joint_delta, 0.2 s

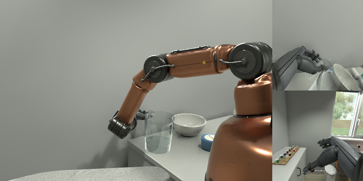R joints -34 45 -9 134 11 -68 36, 479 72 1178, 49 66 -57, 87 -34 35, 81, tips 13 -10 103, 18 89 104, 3 90 105, -11 90 102. L joints 112 81 2 57 -80 -81 110, 23 690 915, 98 -5 -17, -5 -100 3, 18, tips 13 -24 105, 18 -55 106, 3 -55 105, -10 -55 102. Torso joints 293. Camera -982 -736 1632, 52 79 -33, 84 -54 4

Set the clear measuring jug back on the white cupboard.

L499498501503501501498497t500496499i500502500m500500500r500503500
